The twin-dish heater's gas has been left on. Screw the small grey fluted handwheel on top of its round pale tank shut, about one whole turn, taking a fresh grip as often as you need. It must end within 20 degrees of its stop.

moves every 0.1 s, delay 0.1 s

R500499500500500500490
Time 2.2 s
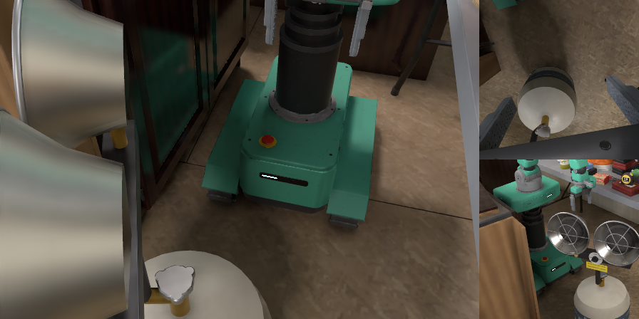C545 R527589396500600501597500475110e536474432

R497503496501495501500
R493510491503488503500
R490516485505482505500
R488518483505478506500
R486521480506474507500
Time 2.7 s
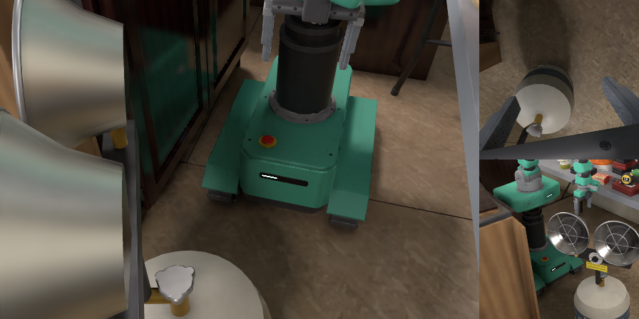C545 R524594392495600506600506494100e536478426

R483524476507470508500
R481528473508465510500
R478531468508461511500
R475534465510458512500
R472536461510454512500
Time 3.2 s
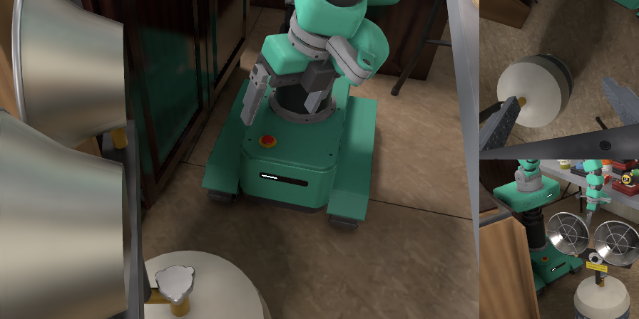C545 R514609378474596511583517553100e540495408

R472538461511452513500
R472537459510452513500
R473535460510453512500
R473534463510455512500
R475529465508458511500
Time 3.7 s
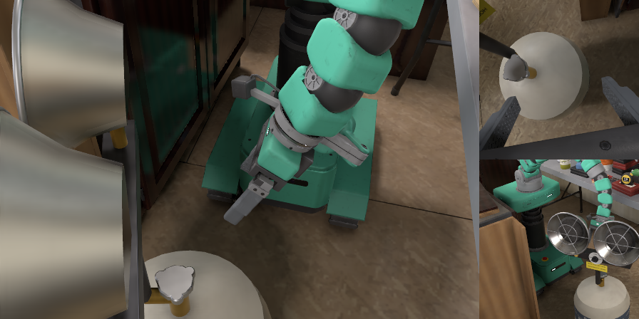C545 R499628357450586498512510599100e542521395

R477528470508462510500
R478522474507466509500
R480520478506471507500
R481513482504475506500
R481511487504478506500
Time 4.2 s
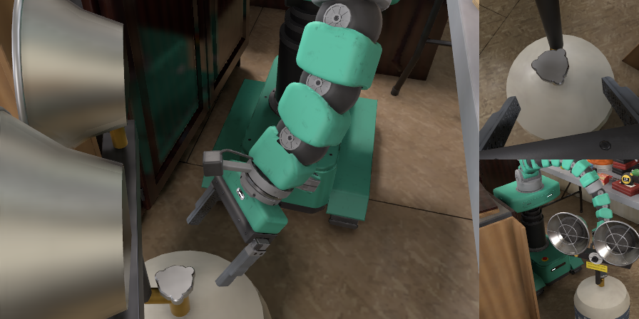C545 R488642342444580477453493588100e534539392

R486507492503484504500
R493503497501492502500
hold
R499498501
hold
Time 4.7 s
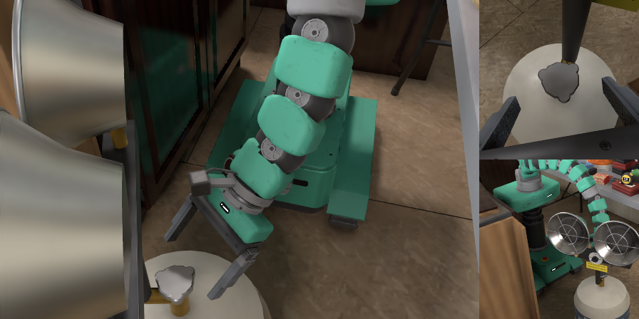C545 R483645339445578469438487578100e528544393

hold
hold
R500497501
hold
hold
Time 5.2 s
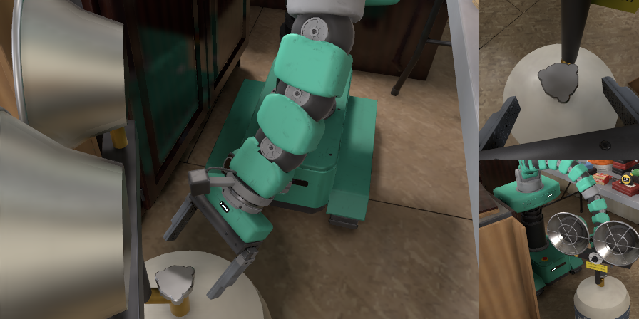C545 R483645339445578469438488578100e528544394

hold
R495507499499500500472
R490517497499500501500
R487522496499499502500
R488518494498499502500
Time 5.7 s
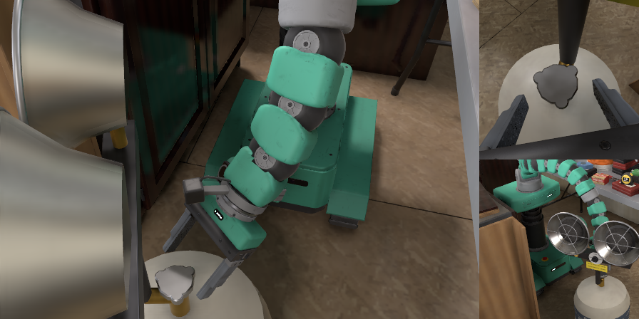C545 R481650338445577469439487578072e525547394

R492511496
R496503498
hold
hold
hold
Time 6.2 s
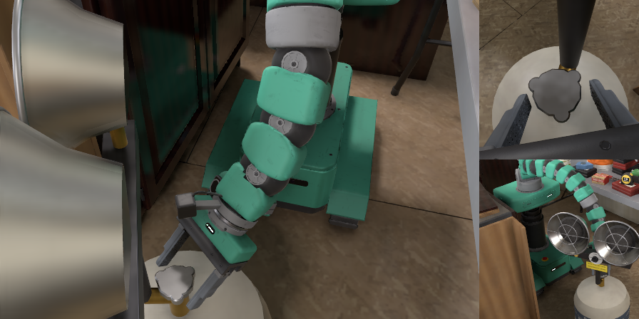C545 R478654337444576467438488578072e521555394

R500498501500500500472
hold
R500499500
hold
hold
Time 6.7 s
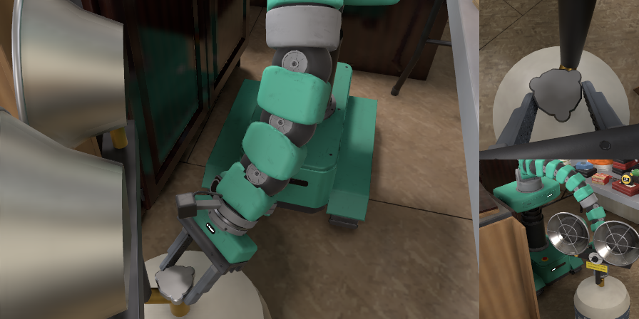C545 R478654337444576467438488577055e521554394

hold
R499499501500501500500
R499498501500506500500
R499498501500512500500
R499498500500517500500
